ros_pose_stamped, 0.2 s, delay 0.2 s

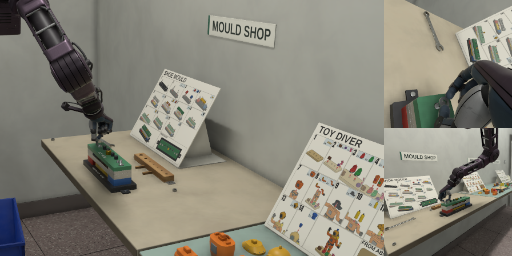R 326 -152 86, 2 -1 -100, 86 50 1, 5, tips 15 26 90, 16 50 91, 5 38 54, -9 35 48, -18 35 44. Base. Camera -592 -1534 594, 67 69 -27, 72 -69 4
pose: {position: {x: 0.3263, y: -0.1519, z: 0.0859}, orientation: {x: 0.498, y: 0.867, z: 0.000, w: 0.009}}
gripper: {position: 0.0047}
thumb: {thumb_x: 0.0146, thumb_y: 0.0263, thumb_z: 0.0904}
index: {index_x: 0.0156, index_y: 0.0495, index_z: 0.0912}
middle: {middle_x: 0.0052, middle_y: 0.0378, middle_z: 0.0541}
ring: {ring_x: -0.0087, ring_y: 0.0353, ring_z: 0.0481}
little: {little_x: -0.0182, little_y: 0.0348, little_z: 0.0435}
base: {forward: 0.0000, left: 0.0000, turn_left: 0.000}

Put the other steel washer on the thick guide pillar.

pose: {position: {x: 0.3253, y: -0.1522, z: 0.0788}, orientation: {x: 0.498, y: 0.867, z: 0.000, w: 0.009}}
gripper: {position: 0.0000}
thumb: {thumb_x: 0.0154, thumb_y: 0.0312, thumb_z: 0.0883}
index: {index_x: 0.0162, index_y: 0.0455, index_z: 0.0892}
middle: {middle_x: 0.0052, middle_y: 0.0378, middle_z: 0.0540}
ring: {ring_x: -0.0089, ring_y: 0.0354, ring_z: 0.0480}
little: {little_x: -0.0179, little_y: 0.0348, little_z: 0.0434}
base: {forward: 0.0000, left: -0.0001, turn_left: 0.000}
